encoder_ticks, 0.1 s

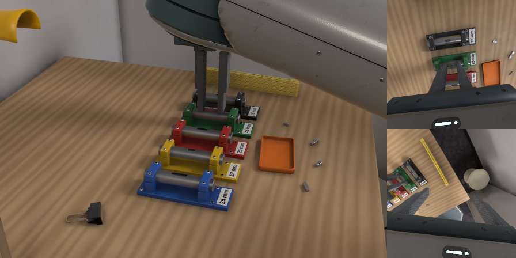R joints 118 1 -106 50 -59 97 -133, 707 9 1024, 0 0 -100, 0 -100 0, 128. L joints 112 36 -114 84 108 -81 -7, 684 265 852, 0 0 -100, -76 -65 0, 27. Torso joints 520. Camera 67 727 1259, 71 -48 -52, -56 -83 0
3390,2058,843,2612,1374,3152,532,128,3318,2460,746,3007,3281,1129,1972,27,520

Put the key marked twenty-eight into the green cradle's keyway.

3388,2056,842,2607,1373,3153,529,128,3309,2460,745,3006,3276,1136,1972,14,519
